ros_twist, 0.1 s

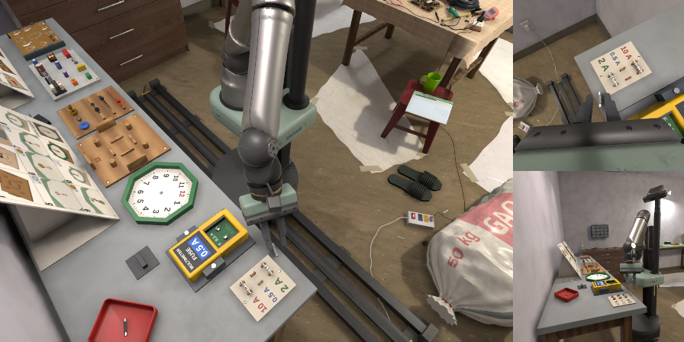R 373 487 40, 20 45 -87, 91 -42 -1, 21. Camera 598 686 697, -40 -45 -80, -73 68 -2

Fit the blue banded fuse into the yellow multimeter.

twist: {linear: {x: 0.002, y: 0.001, z: -0.037}, angular: {x: 0.19, y: -0.12, z: 0.00}}
gripper: {position: 0.018}
